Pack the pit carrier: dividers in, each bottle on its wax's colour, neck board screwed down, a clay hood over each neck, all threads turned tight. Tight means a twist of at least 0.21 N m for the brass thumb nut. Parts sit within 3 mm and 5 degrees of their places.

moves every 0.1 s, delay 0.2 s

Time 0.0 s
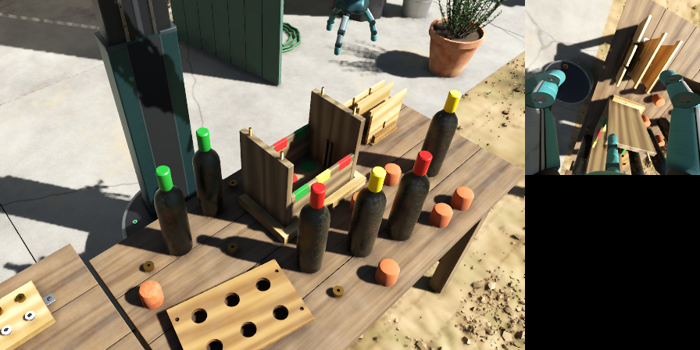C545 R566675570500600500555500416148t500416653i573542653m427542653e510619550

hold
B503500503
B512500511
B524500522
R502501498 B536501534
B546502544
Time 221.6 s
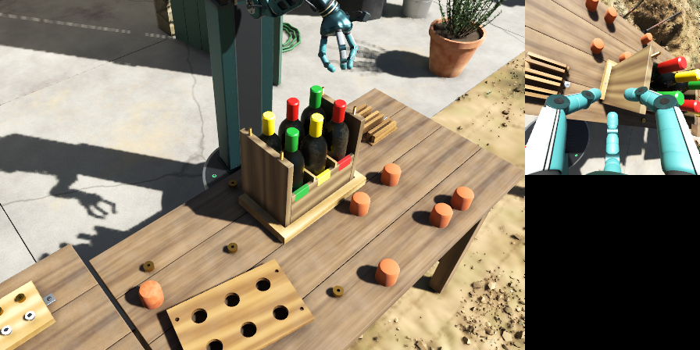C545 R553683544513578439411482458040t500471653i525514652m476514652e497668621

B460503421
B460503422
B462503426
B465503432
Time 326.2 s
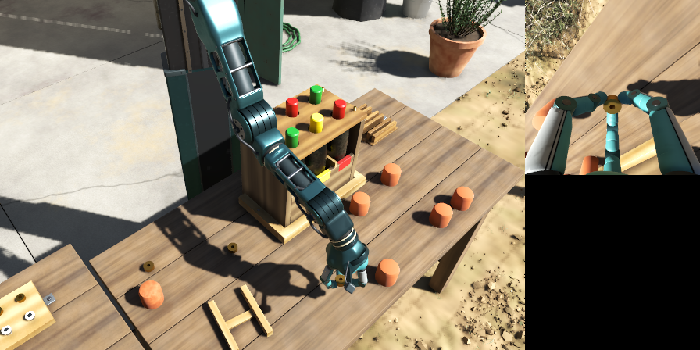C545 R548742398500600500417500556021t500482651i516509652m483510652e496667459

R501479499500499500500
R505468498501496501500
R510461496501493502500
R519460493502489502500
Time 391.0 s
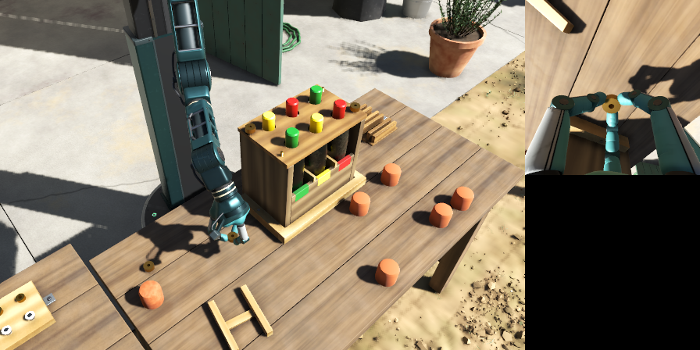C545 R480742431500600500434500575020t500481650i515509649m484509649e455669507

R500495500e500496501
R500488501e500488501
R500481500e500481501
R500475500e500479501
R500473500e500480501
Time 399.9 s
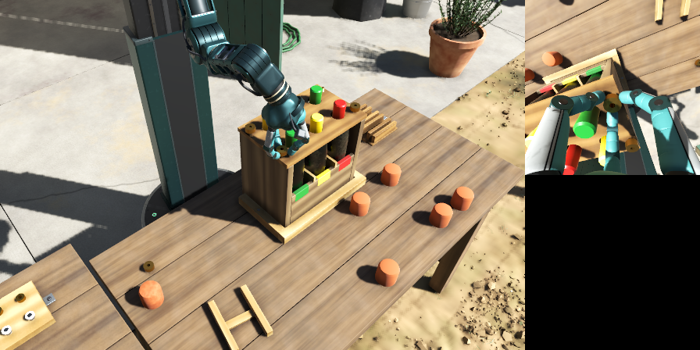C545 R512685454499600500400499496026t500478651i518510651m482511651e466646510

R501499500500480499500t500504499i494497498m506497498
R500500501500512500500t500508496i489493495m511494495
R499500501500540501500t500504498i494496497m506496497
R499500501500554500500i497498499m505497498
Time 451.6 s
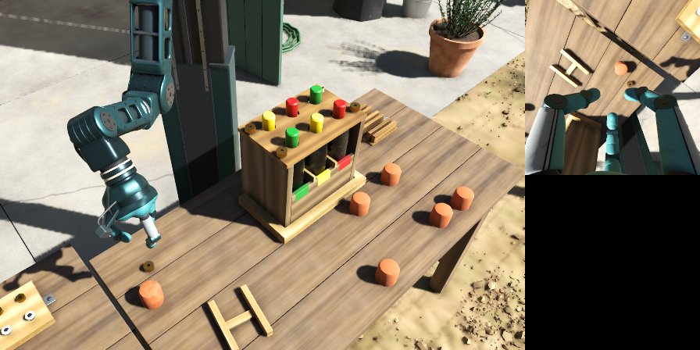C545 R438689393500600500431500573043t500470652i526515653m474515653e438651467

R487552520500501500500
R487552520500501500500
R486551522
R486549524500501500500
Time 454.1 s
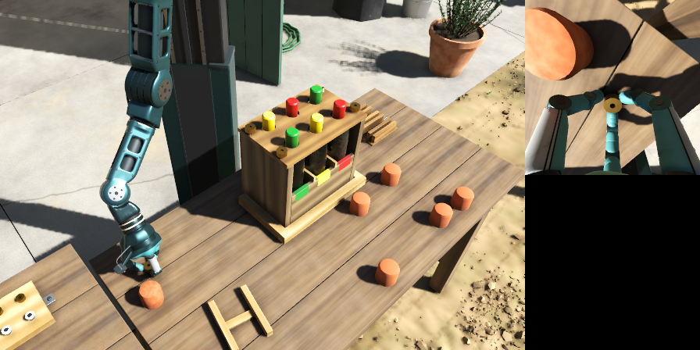C545 R425755417500600500434500576023t500479650i517510650m483510650e434653475

R500493500i475486483
R500485500t500518491m525486483
R500478500
R500474500
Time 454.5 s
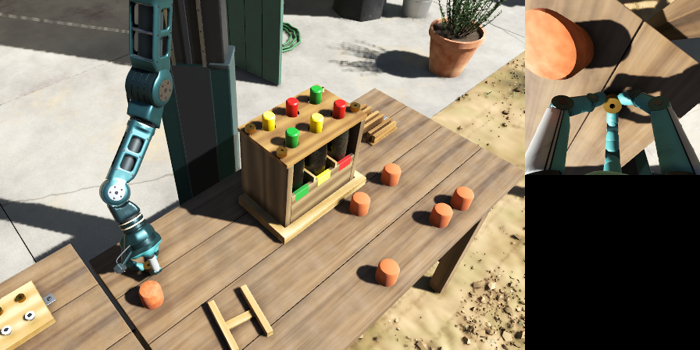C545 R425753417500600500434500576020t500481650i516509650m484509650e435654478

R500478501
R500485501
R500492500
hold
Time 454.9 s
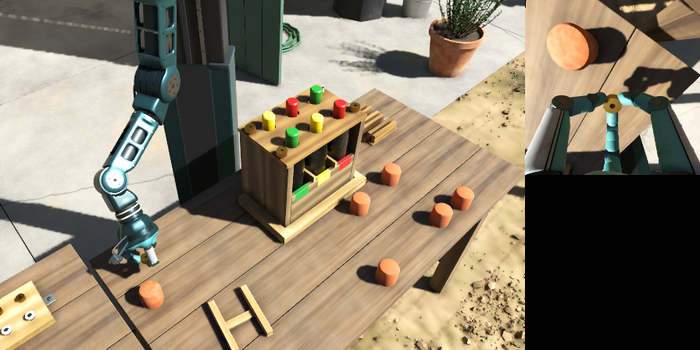C545 R425743417500600500434500576020t500481650i516509650m484509650e438656484

hold
hold
hold
R502491501
R505481503500498500500
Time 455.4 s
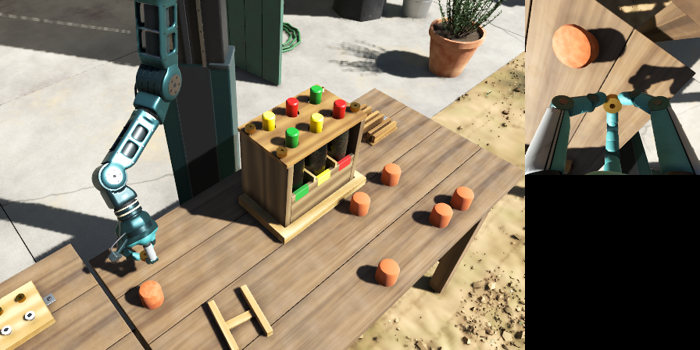C545 R425742417500600500434500576020t500481650i516509650m484509650e438656484

R512474506500496500500
R520472510500494499500
R528469515501491498500i475487483m526487483
R534467519501489498500i475487483m526487483
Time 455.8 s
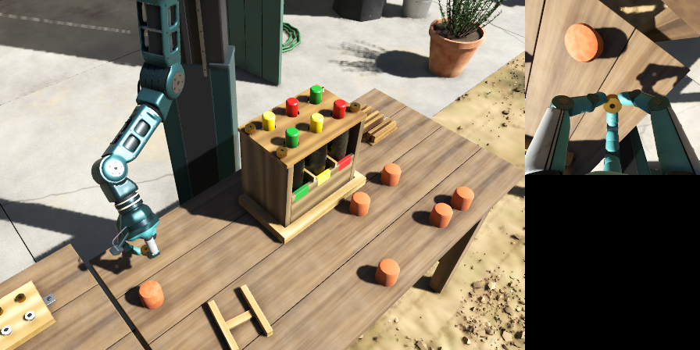C545 R429734418500600500432500573020t500481650i516509650m484509650e441657491

R538467522500487498500i474487483m526487483
R540468524500485498500i474487483m526487483
R540469525500484497500i474487483m526487483
R540469525500483497500i474487483m526487482
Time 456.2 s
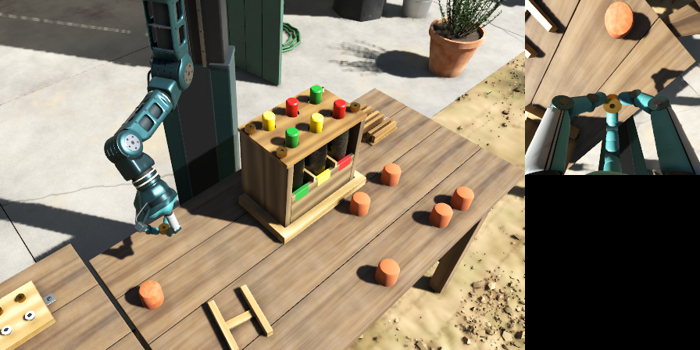C545 R444720427503600500420502560020t500481650i516509650m484509650e445657502

R540468525500482496500i474487483m526487482
R539467524499482496500t500517491i474487483m526487482
R538468522498481496500i474487483m526487483
R538468520498481495500i474487483m526487483
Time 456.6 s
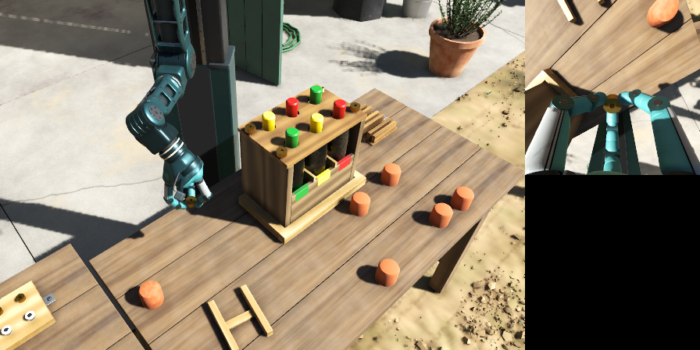C545 R461706437506600501408506538020t500481650i516509650m484509650e445656510

R538469518498481495500i474487483m526487483
R538470516498481495500i474487483m526487483
R538470514497481494500i474487483m526488483
R538471513497481494500i474487483m526488482
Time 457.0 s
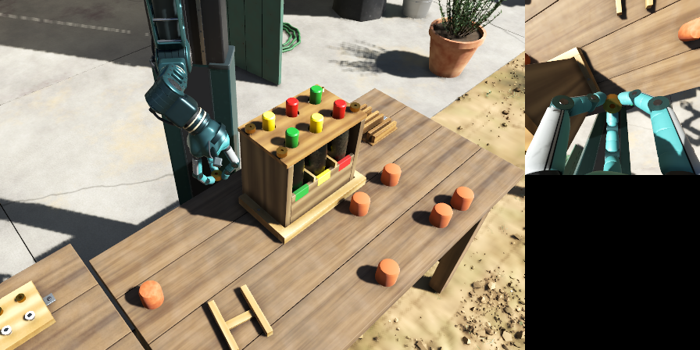C545 R477693446512599499401512511020t500481650i516509650m484509650e442656510

R538473513498481494500i474487483m526488482
R539474513498481494500i474488483m526488482
R539476515498481495500i474488483m526488483
R539477517498481495500i474488483m526488483
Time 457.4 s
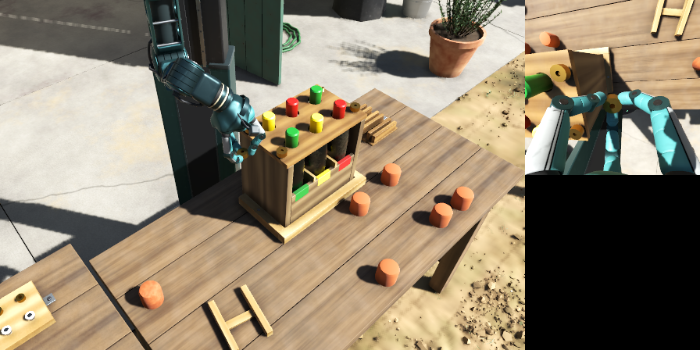C545 R493681452519598500403519483020t500481650i516509650m484509650e443657503

R539479520499481495500i474488483m526488483
R539481522499481496500i474488483m526488483
R538484524499481497500i474488483m526488483
R537486527499481498500i474488483m526488483
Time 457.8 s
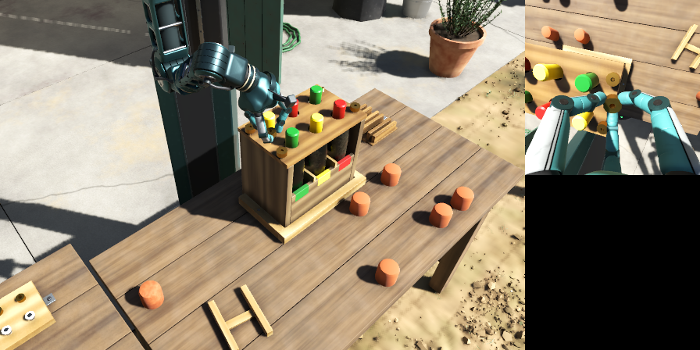C545 R510672460525597503413524457020t500481650i516509650m484509650e449657494

R536488530499481499500i474488483m526488483
R534491532499481500500i474488483m526488483
R531494535499481502500i474488483m526488483
R529496537498481503500i474488483m526488483
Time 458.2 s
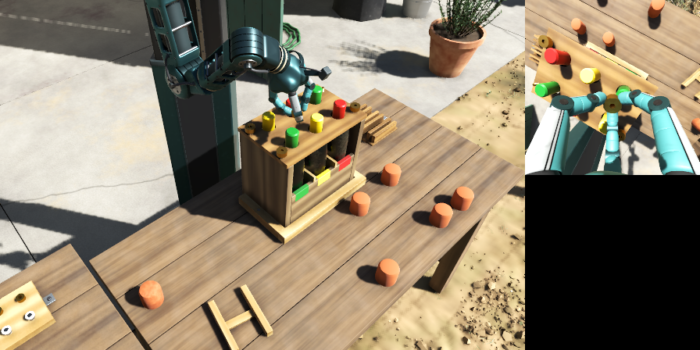C545 R525666472525597508429524434020t500481650i516509650m484509650e459655488

R526499540497481503500i474488483m527489483
R523502542497481503500i474488483m527489483
R520504543497481504500i474488483m527489483
R517505544496482505500i474488483m527489483
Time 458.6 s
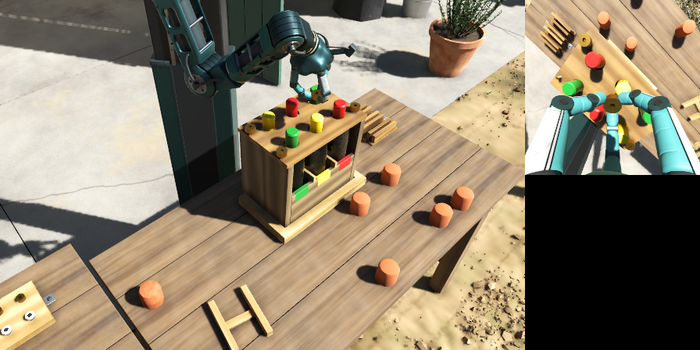C545 R537665488518598510449518416020t500481650i516509650m484509650e471652488

R513508545495482505500i473488483m527489483
R510510545495482505500i473488483m527489483
R506513542495484505500i473488483m527489483
R503514537495486504500i473488483m527489483
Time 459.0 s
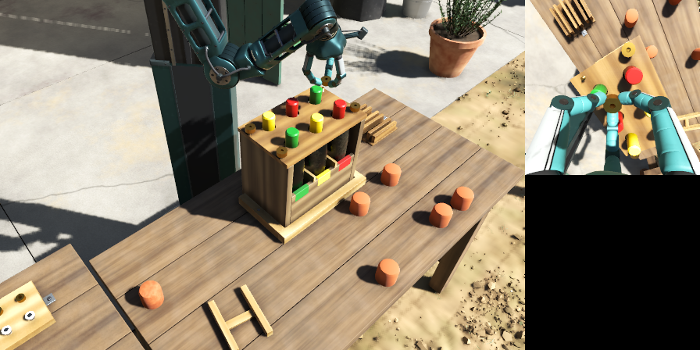C545 R543668507508599507473508404020t500481650i516509650m484509650e481649495

R501515527497490503500i473488483m527489483
R500513516498494502500i473488483m527489483
R499508506i473488483m527489483
R499503501500499500500i473488483m527489483
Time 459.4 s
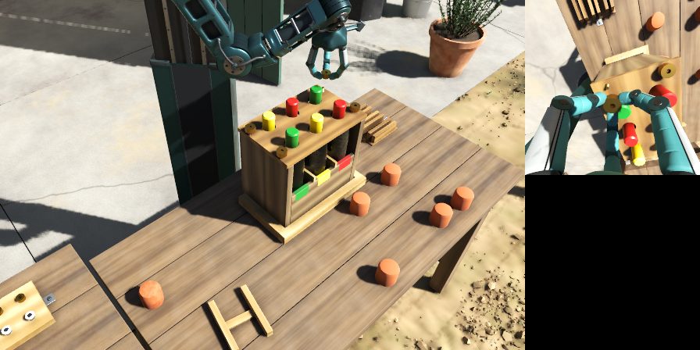C545 R545675520501600501490501400020t500481650i516509650m484509650e484647501

Ri473488483m527489483
Ri473488483m527489483
Ri473488483m527489483
Ri473488483m527489483
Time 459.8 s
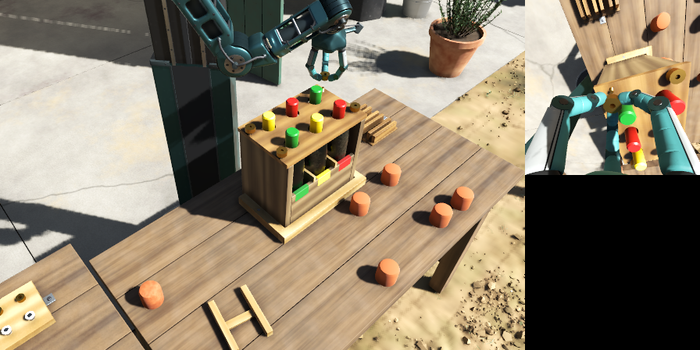C545 R545676521500600500492500400020t500481650i516509650m484509650e484648501

R500504500i473488483m527489483
R500512500501500500500i473488483m527489483
R499516500i473488483m527489483
R499515501t500517492i473488483m527489483
R500510500500500499500i473488483m527489483
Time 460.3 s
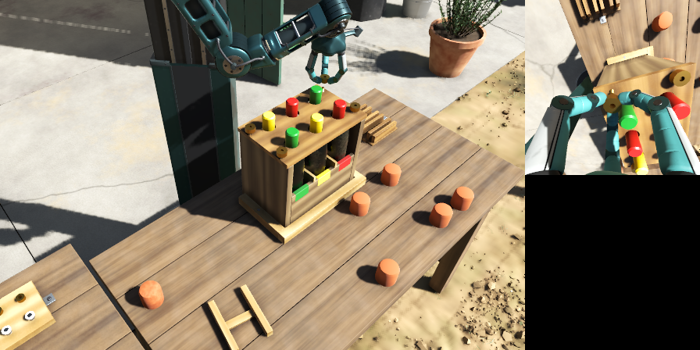C545 R544680521500600501492501400020t500481650i516509650m484509650e482648500

R500505499i473488482m527489482
R501502499i473489482m527489482
R501500501t500517491i473489482m527490482
Ri473489482m527490482
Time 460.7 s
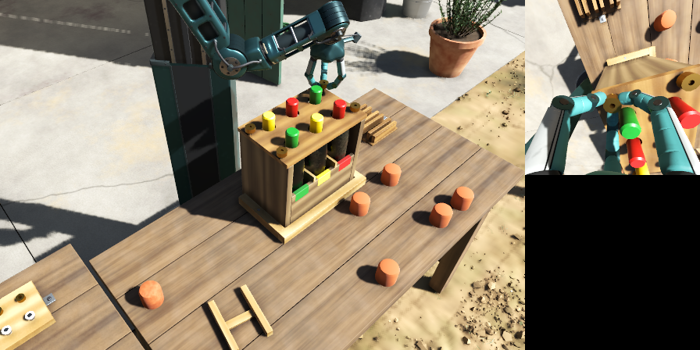C545 R545683521501600501492501400020t500481650i516509650m484509650e481649500

R500500502i473489482m527490482
R499501501i473489482m527490482
R498501500i473489482m527490482
Ri473489482m527490483
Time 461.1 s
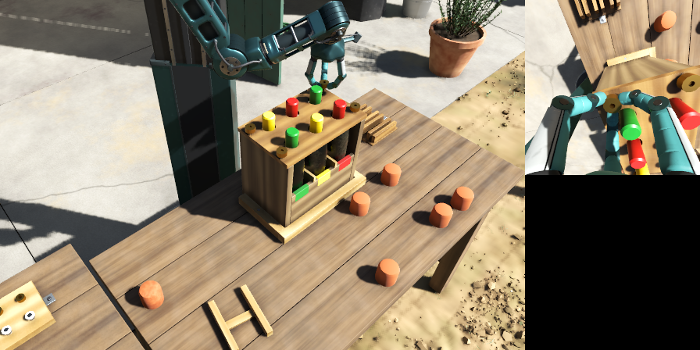C545 R545683522501600501492501400020t500481650i516509650m485509649e481649501

R499501498i473489482m527490483
Ri473489482m527490483
R501501500i473489482m527490483
R501502501i473489482m527490483
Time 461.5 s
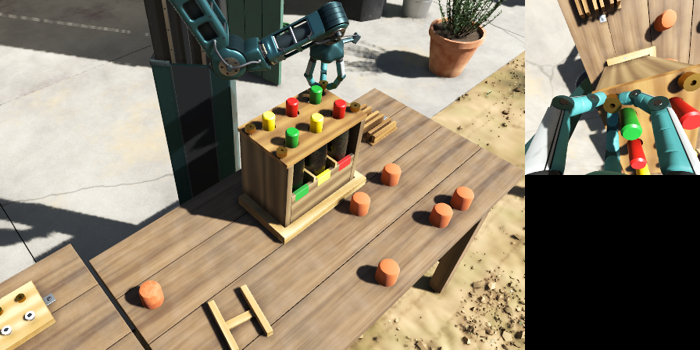C545 R544684521501600501492501400020t500481650i516509650m485509649e480649500

R500504500i472489482m527490483
R500504500i472489482m527490483
Ri472489482m527490483
Ri472489482m528490482
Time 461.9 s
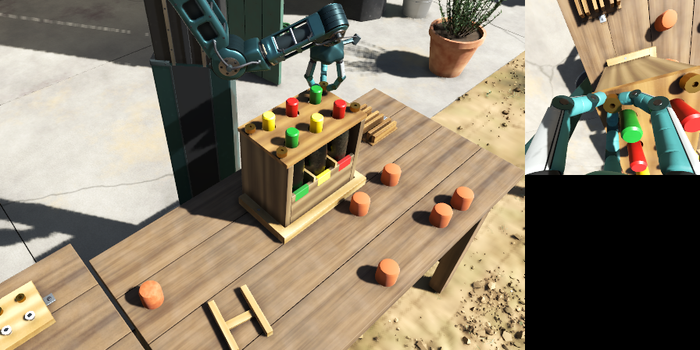C545 R544685521501600501492501400020t500481650i516509650m484509650e480649500

Ri472489482m528490482
Ri472489482m528490483
R501499500500512500500t500512494i477492487m523493487
R501500500499532501500t500509496i481494490m520495490
R500500500498547501500t500507497i483496492m518496492
R500500499499554500500t500506498i485497493m516497493
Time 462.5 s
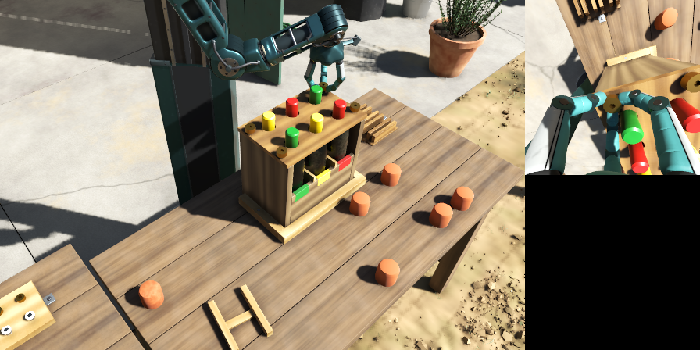C545 R544685521501600501480501402021t500481650i516509650m484509650e477651501

R500500500500547500500t500503499i492498497m509499497
R500500500500532500500t500501500i499500500m501500500
R500500500500504500500
R500501499500472500500
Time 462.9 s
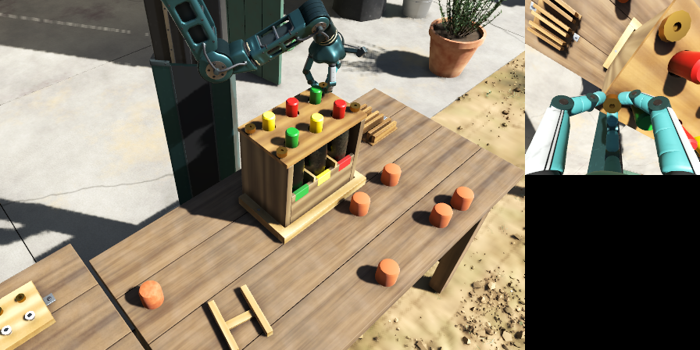C545 R544685521500600500422500437022t500480651i516509650m483510651e470653503

R500501499500451500500
R500501499500443500500
R500500500500451500500t500501500i499499500
R500500500500467500500t500504499i494496498m507496497
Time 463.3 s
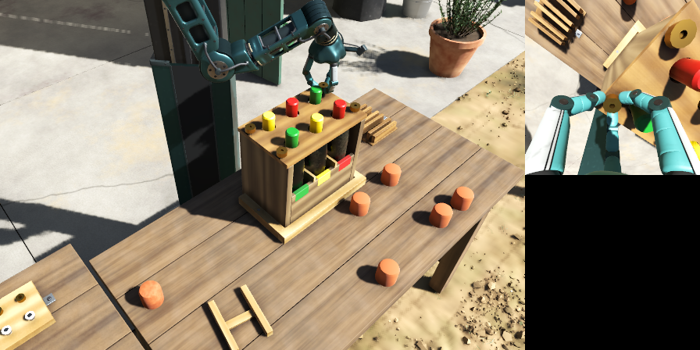C545 R544685521500600500455500411024t500479651i517510651m482510651e476651501

R500500499500495500500t500508497i489494495m512493495
R500501499500527501500
R500501500500549501500m511494495
R500500500500556500500i491495496
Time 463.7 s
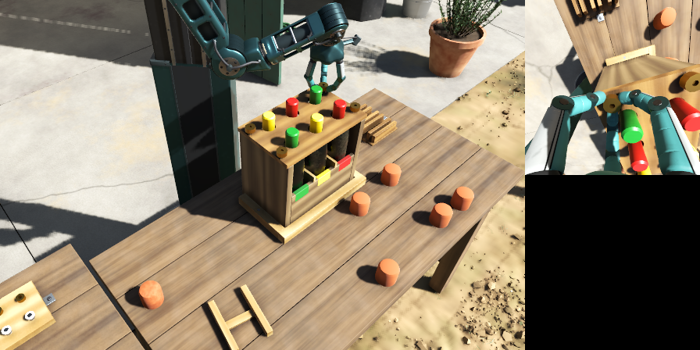C545 R544685521500600500482500402022t500480651i516509651m483510651e478650501

R500500500501548499500t500504499i495497498m506497498
R500500500500532499500t500499500i499500500m501500500
R500500500500504500500i501500500m499500500
R500501500500472500500
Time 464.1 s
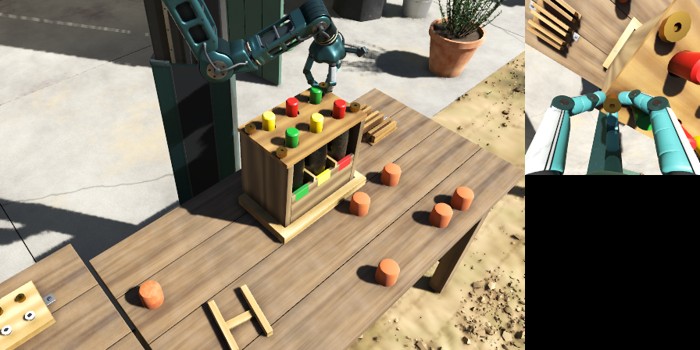C545 R544685521500600500422500437022t500480651i516509651m483510651e470653502

R500501500500451500500
R501500500500444500500
R501499500500452500500t500498501i501501501m499500501
R501500500500468500500t500502500i496498499m504497499
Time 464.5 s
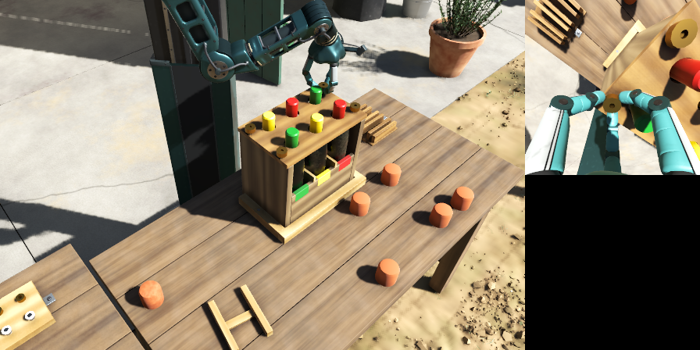C545 R544685521500600499455499411025t500478651i518510651m482510651e477651501

R500500500500496500500t500507498i491495496m510494496
R499500500500528500500t500508497i490494495m511494495
R499499500500549500500t500505498i493496497m509495496
R500499500501556500500
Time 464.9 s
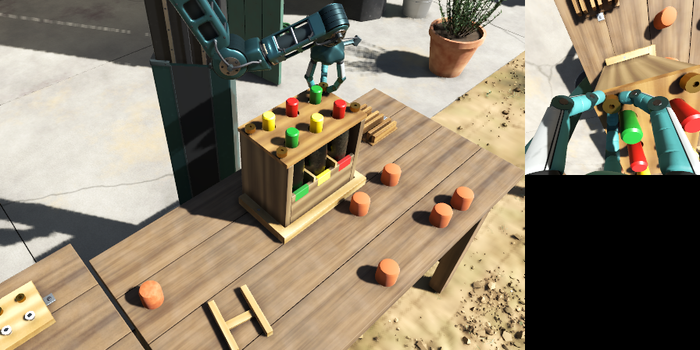C545 R545685521500600499482499402023t500479651i516509651m483510652e478650501

R500499500501548499500t500503499i497498499m504498498
R500499500500532499500t500501500i500500499m501500500
R500499501499505499500t500499500i501500500m499500500
R500500500499473500500t500499500i501501500m499501500
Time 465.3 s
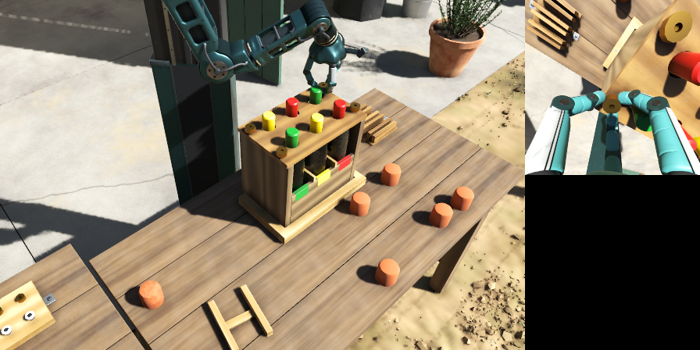C545 R544685521500600500422500437023t500479652i516509651m482510652e470653502

R500500500500451500500
R501500499500443500500
R501500500501452500500i501500500
R501500501501468500500t500504499i495497499m506497498
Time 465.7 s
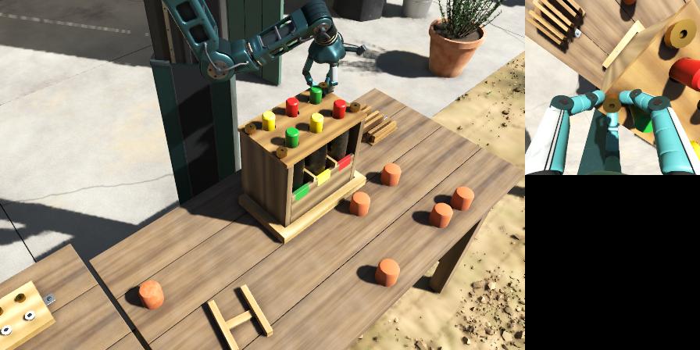C545 R544685521500600499455499410026t500478652i518510651m481511652e476651501

R500500500500496500500t500508497i490494496m511494495
R499499500500528501500t500508497
R499499500500549500500t500505498i494497497m509495496
R499499500500556500500t500505498i494496497
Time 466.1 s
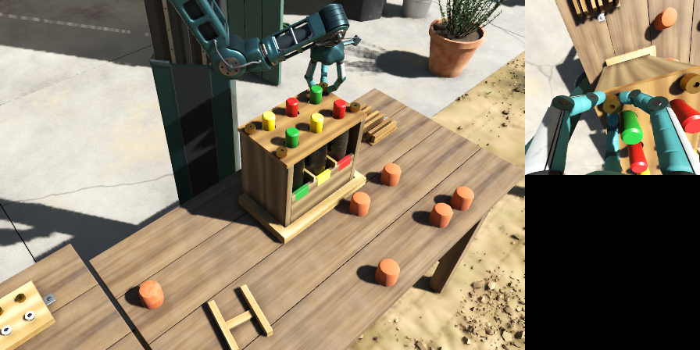C545 R545685521500600500482500402023t500479651i516509651m482510652e478650501

R500499500500549499500t500503499i497498498m504497498
R500499500500533499500t500501500i499500500m499500500
R500499500500505499500t500499500i501500500
R500500500500473500500t500498500i501501500m499501500
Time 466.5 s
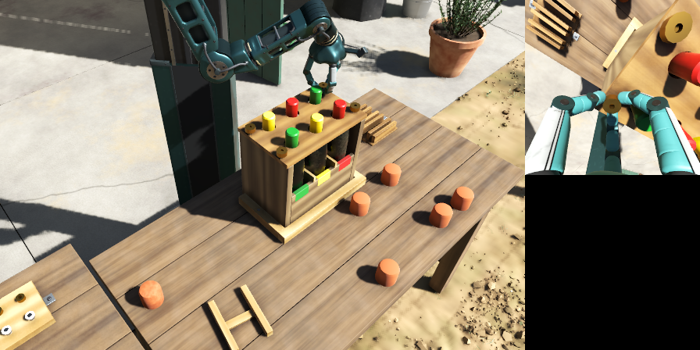C545 R544685521500600500422500437023t500479651i516509651m482510652e470653502

R500500500500451500500
R501500500500444500500
R501499500500452500500
R501499500500468500500t500504499i495497498m505497498
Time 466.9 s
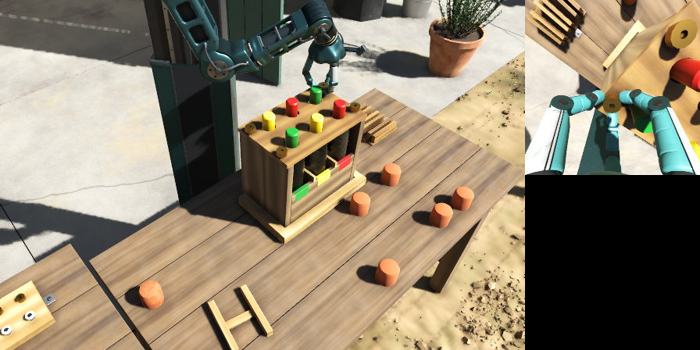C545 R544685521500600500456500410027t500477652i518510652m481511652e476651501

R500500500500496500500t500508497i490494495m510494495
R499500500500528500500t500508497m511494495
R499500500500549500500t500505498i494497497m508495496
R499500500500556500500t500505498i494496497m508495496
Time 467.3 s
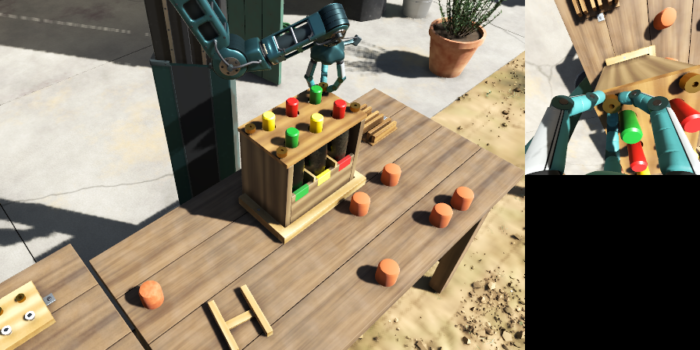C545 R545685521500600499482500402023t500479651i515509650m482510651e478650501

R500499500501549500500t500503499i497498499m504498498
R500499500501533499500t500501500i499500500m499500500
R500500501500505499500t500499500i501500500
R500500500499472500500
